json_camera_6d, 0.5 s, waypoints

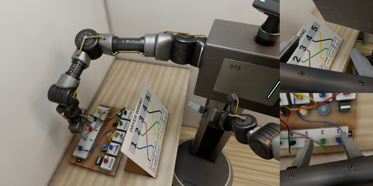R -266 190 970, 17 65 74, -14 76 -63, 58. L 254 63 804, -39 -25 89, 85 28 45, 110. Base. Camera 1058, -6 -64 -77
{"right": {"position": [-0.266, 0.190, 0.970], "rotation": [0.975, 0.000, -0.223, -0.145, 0.761, -0.632], "gripper": 0.058}, "left": {"position": [0.254, 0.063, 0.804], "rotation": [0.356, -0.929, -0.103, 0.850, 0.276, 0.449], "gripper": 0.110}, "base": [0.000, 0.000, 0.000]}

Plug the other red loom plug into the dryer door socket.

{"right": {"position": [-0.291, 0.128, 0.988], "rotation": [0.991, 0.115, 0.070, -0.044, 0.768, -0.638], "gripper": 0.110}, "left": {"position": [0.254, 0.063, 0.804], "rotation": [0.356, -0.929, -0.102, 0.850, 0.276, 0.449], "gripper": 0.110}, "base": [0.000, 0.000, 0.000]}
